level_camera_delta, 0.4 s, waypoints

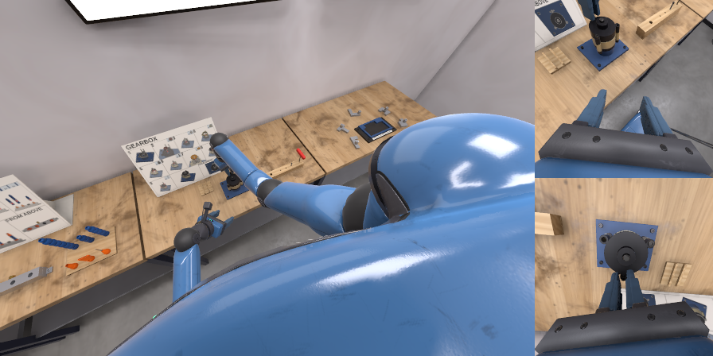R -194 771 493, 0 100 0, -73 0 -68, 13. L -187 745 245, 28 76 58, 91 0 -42, 60. Base. Camera 881, 0 86 51, 100 0 0

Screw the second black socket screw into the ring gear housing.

R500500500500390500500 L500501500500500500500 B500500500
